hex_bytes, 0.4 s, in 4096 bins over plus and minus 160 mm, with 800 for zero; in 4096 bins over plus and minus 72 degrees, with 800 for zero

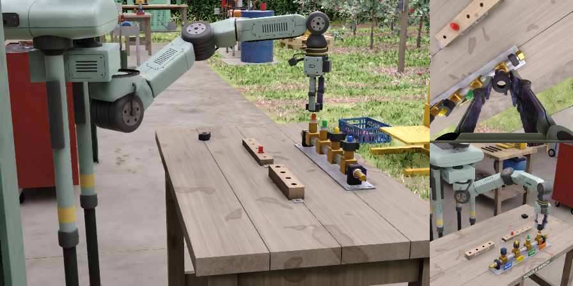R 306 361 1849, 0 100 0, 41 0 91, 33. Base. Camera 518, 0 26 97, 100 1 0

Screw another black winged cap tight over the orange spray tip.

7FF8008A57F38037AECE5800800800
